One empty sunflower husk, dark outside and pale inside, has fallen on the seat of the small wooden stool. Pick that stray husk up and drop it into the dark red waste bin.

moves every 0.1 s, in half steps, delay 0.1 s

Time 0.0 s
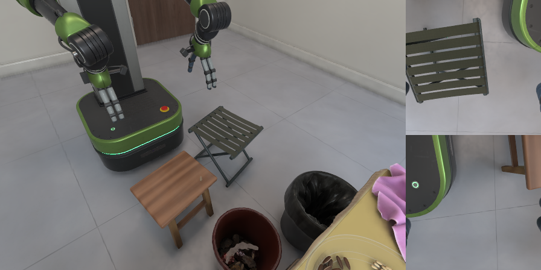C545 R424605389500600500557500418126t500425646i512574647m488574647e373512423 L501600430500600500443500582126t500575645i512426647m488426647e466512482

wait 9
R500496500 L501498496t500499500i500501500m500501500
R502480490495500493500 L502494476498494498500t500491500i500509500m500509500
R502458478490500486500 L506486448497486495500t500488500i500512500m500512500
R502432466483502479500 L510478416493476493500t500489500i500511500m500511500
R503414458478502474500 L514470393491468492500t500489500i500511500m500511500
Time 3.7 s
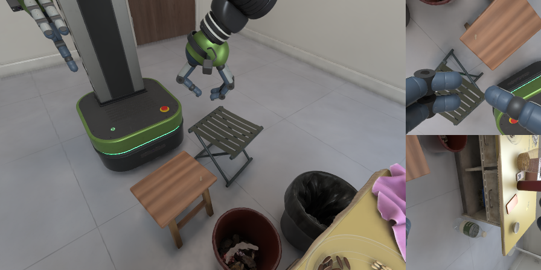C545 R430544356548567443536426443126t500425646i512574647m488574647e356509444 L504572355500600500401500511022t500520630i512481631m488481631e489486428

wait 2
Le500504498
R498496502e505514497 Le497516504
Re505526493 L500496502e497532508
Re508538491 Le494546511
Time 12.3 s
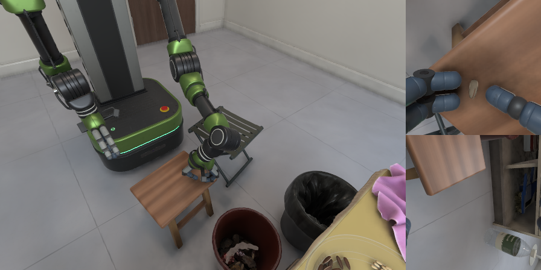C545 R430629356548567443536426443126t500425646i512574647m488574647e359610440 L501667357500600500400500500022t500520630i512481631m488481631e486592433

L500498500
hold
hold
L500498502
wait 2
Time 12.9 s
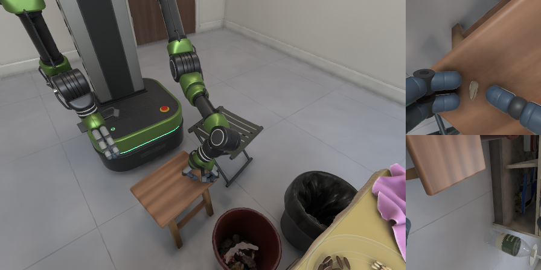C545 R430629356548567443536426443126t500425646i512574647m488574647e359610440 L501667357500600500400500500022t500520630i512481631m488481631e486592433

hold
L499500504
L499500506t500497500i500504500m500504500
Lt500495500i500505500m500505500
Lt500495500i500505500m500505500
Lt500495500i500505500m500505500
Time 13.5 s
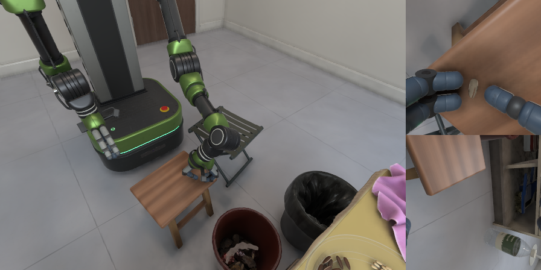C545 R430629356548567443536426443126t500425646i512574647m488574647e359610440 L501667357500600500400500500015t500517629i512484631m488484631e485592434

Lt500495500i500505500m500505500
Lt500495500i500505500m500505500
Lt500495500i500505500m500505500
Lt500495500i500505499m500505499
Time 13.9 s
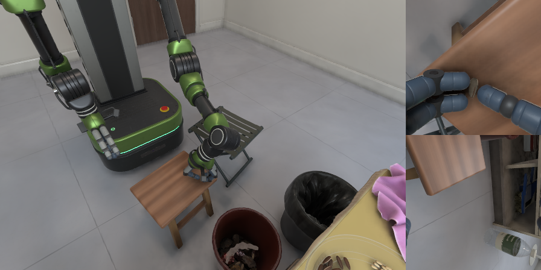C545 R430629356548567443536426443126t500425646i512574647m488574647e359610440 L501667357500600500400500500006t500512629i512489631m488489631e485592434

Lt500495501i500505500m500505500
L500500500t500499499i500501499m500501499
Lt500498498i500502499m500502499
hold
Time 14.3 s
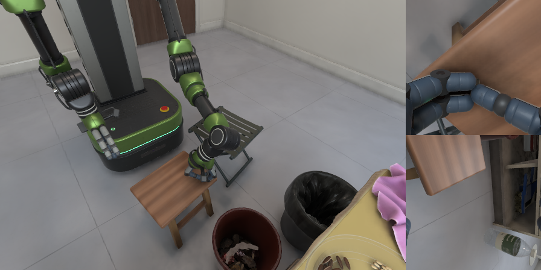C545 R430629356548567443536426443126t500425646i512574647m488574647e359610440 L501667357500600500400500500000t500507629i512494630m488494630e485592434

Lt500497499i500503499m500503499
Lm500502499
hold
L500496502m500502499
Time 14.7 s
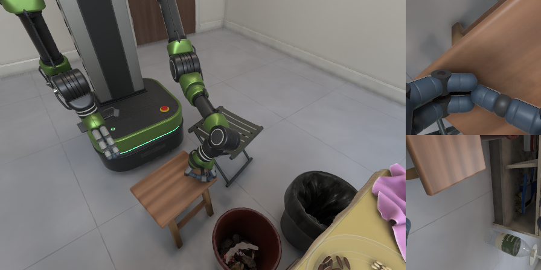C545 R430629356548567443536426443126t500425646i512574647m488574647e359610440 L501667357500600500400500500000t500506629i512494630m488495630e485592434

L500488502
L500480502
L500476500
L500474500
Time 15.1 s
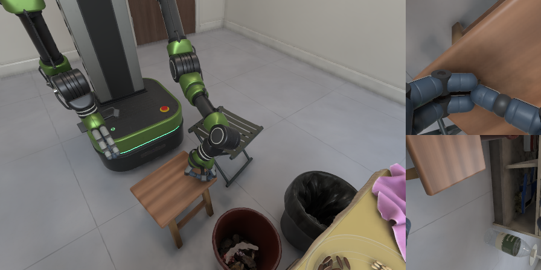C545 R430629356548567443536426443126t500425646i512574647m488574647e359610440 L501666357500600500400500500000t500506629i512494630m488495630e485593435

L500470500
L500466500
L500464500
L500468502
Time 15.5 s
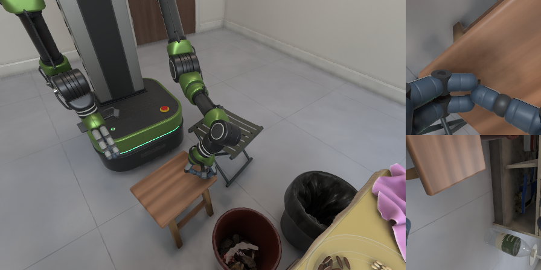C545 R430629356548567443536426443126t500425646i512574647m488574647e359610440 L501661357500600500400500500000t500506629i512494630m488495630e485593436

hold
L500490502
hold
hold
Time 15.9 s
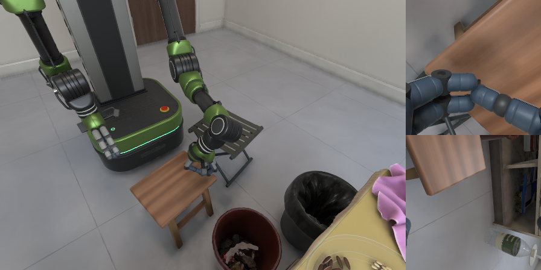C545 R430629356548567443536426443126t500425646i512574647m488574647e359610440 L501658357500600500400500500000t500506629i512494630m488495630e485594436

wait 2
L510486486492498497500
L521474469483496495500
L534460451471494491500
L543454438463492490500
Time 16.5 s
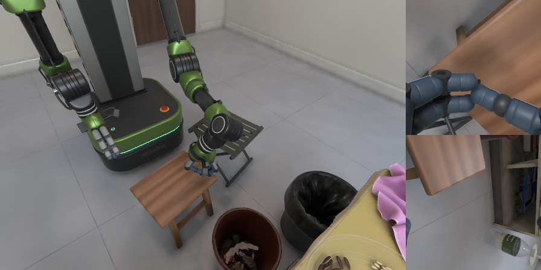C545 R430629356548567443536426443126t500425646i512574647m488574647e359610440 L503655354502600495400501498000t500506629i512494630m488495630e485593436

L546454431457492489500
L549458425455492489500
L551466425456490487500
L553472426456490487500
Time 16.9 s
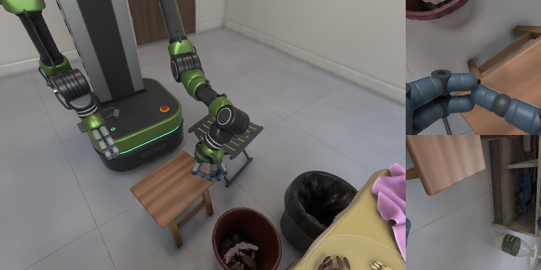C545 R430629356548567443536426443126t500425646i512574647m488574647e359610440 L511648342508596472400506493000t500506629i512494630m488495630e487593436

L551480425456490487500
L551484425456492487500
L551492425456492487500
L551496425454492486500
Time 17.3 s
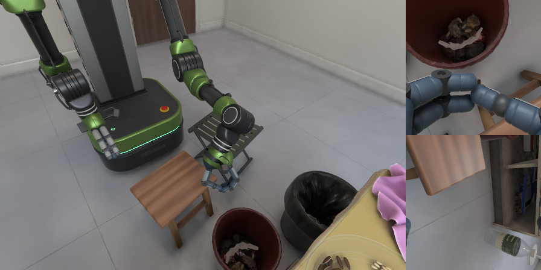C545 R430629356548567443536426443126t500425646i512574647m488574647e359610440 L520645329517585450402511485000t500506629i512495630m488495630e489592436

L551504425454490486500
L548510427456490487500
L544512432459492489500
L538514443467494491500
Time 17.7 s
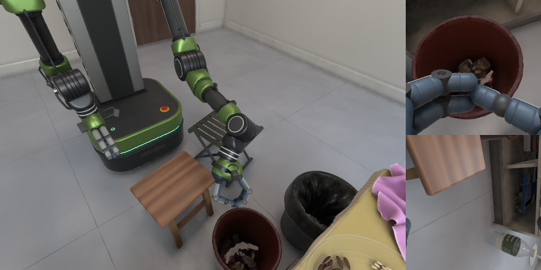C545 R430629356548567443536426443126t500425646i512574647m488574647e359610440 L529645315525568432404513477000t500506629i512495630m488495630e492588432

L529510458475494492500
L521508473483496495500t500498499i500501500m500501500
L510504486488496496500t500511510i500489510m500489510
L505500495t500539520i500458520m500458520
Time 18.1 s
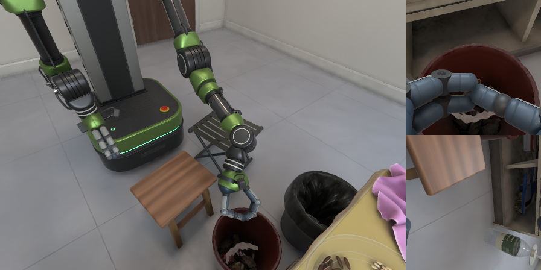C545 R430629356548567443536426443126t500425646i512574647m488574647e359610440 L533647308530557424405513473000t500506629i512494630m488494631e495582426

Lt500561517i500440517m500440516
Lt500557506i500444506m500444505
Lm500466497
Li500485496
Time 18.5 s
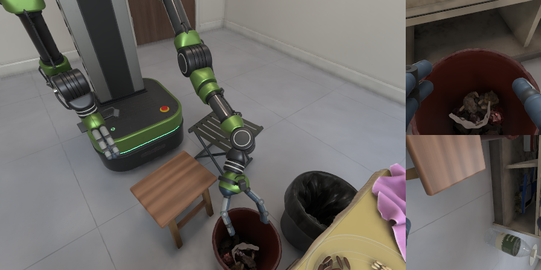C545 R430629356548567443536426443126t500425646i512574647m488574647e359610440 L534647308531556423405513471114t500566648i512435649m488435649e495582426

hold
Lm500498499
Lt500501500
hold
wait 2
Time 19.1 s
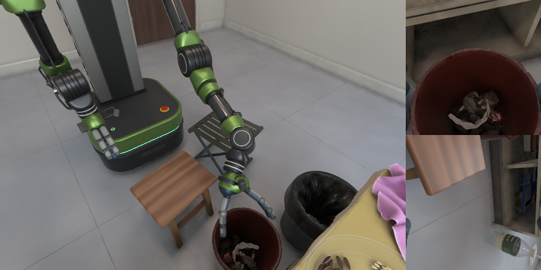C545 R430629356548567443536426443126t500425646i512574647m488574647e359610440 L534647308531556423405513471126t500575646i512426647m488426646e495582426

hold
L500496502
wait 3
L494474511
L488450524
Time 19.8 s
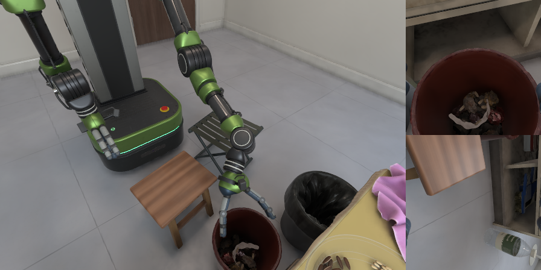C545 R430629356548567443536426443126t500425646i512574647m488574647e359610440 L534647308531556423405513472126t500575646i512426647m488426646e495583427

L483424542
L479412553500500500500
L475410565
L472414572
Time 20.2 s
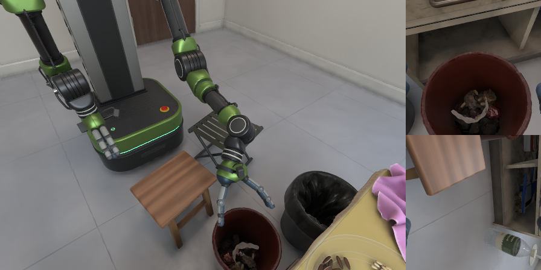C545 R430629356548567443536426443126t500425646i512574647m488574647e359610440 L531635314531556423405513472126t500575646i512426647m488426646e489594439

L468428582
L465442590
L466462586
L472478574
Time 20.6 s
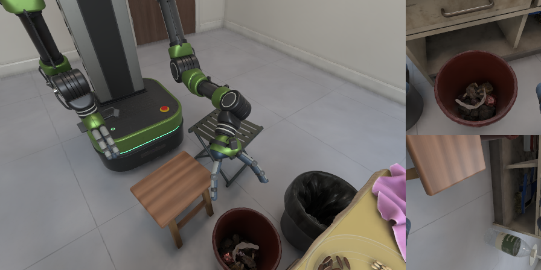C545 R430629356548567443536426443126t500425646i512574647m488574647e359610440 L526623328531556423405514472126t500575646i512426647m488426646e482603452

L482490548
L490496525
hold
hold
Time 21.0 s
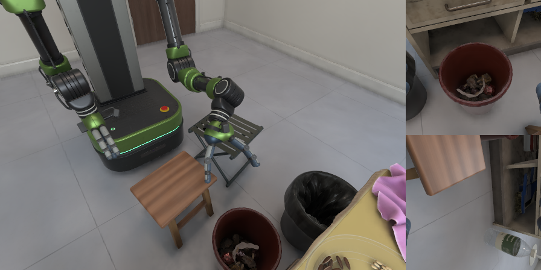C545 R430629356548567443536426443126t500425646i512574647m488574647e359610440 L523622336531556423405514472126t500575646i512426647m488426646e480605457

hold
hold
hold
hold
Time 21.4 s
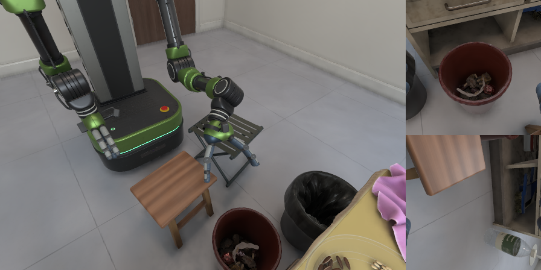C545 R430629356548567443536426443126t500425646i512574647m488574647e359610440 L523622336531556423405513472126t500575646i512426647m488426646e480605457

hold
hold
hold
hold
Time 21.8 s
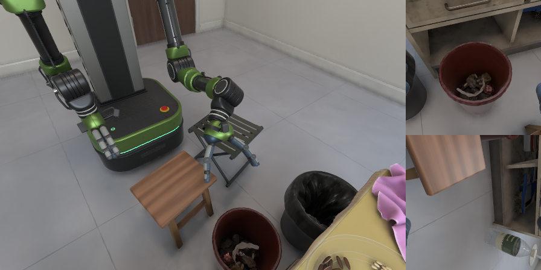C545 R430629356548567443536426443126t500425646i512574647m488574647e359610440 L523622336531556423405513472126t500575646i512426647m488426646e480605457

done
